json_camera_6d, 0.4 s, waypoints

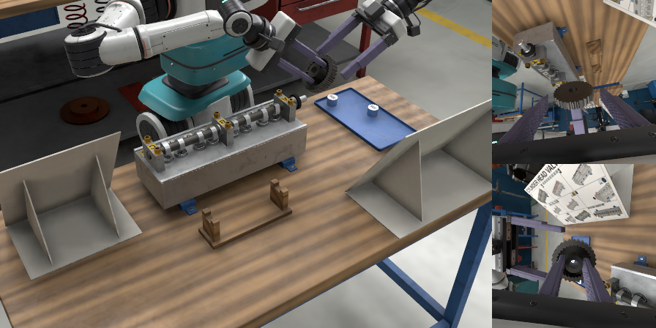R 158 -218 1402, 70 31 64, -59 76 28, 35. L 206 -240 1411, -75 65 11, 39 57 -72, 106. Base. Camera 995, 0 -78 -62
{"right": {"position": [0.158, -0.218, 1.402], "rotation": [0.395, 0.572, -0.719, -0.591, 0.757, 0.278], "gripper": 0.035}, "left": {"position": [0.206, -0.240, 1.411], "rotation": [0.536, 0.492, 0.686, 0.393, 0.574, -0.719], "gripper": 0.106}, "base": [0.000, 0.000, 0.000]}

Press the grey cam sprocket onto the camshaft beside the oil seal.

{"right": {"position": [0.158, -0.219, 1.401], "rotation": [0.394, 0.572, -0.719, -0.587, 0.759, 0.282], "gripper": 0.025}, "left": {"position": [0.193, -0.227, 1.414], "rotation": [0.536, 0.492, 0.686, 0.393, 0.574, -0.718], "gripper": 0.106}, "base": [0.000, 0.000, 0.000]}
